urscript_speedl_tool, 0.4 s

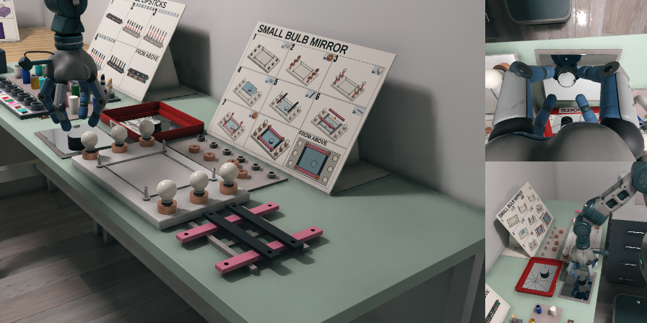R -362 435 1273, 0 100 0, 17 0 99, 64, tips 0 -41 157, 41 0 157, 0 41 157, -41 0 157. Camera 501, 1 38 92, 100 -4 0

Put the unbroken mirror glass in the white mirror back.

speedl(in_tool([0.001, 0.005, 0.042, 0.00, 0.01, 0.00]), a=5)
rq_move(153)
set_thumb([0.000, 0.000, 0.000])
set_index([0.000, 0.000, 0.000])
set_middle([0.000, 0.000, 0.000])
set_ring([0.000, 0.000, 0.000])
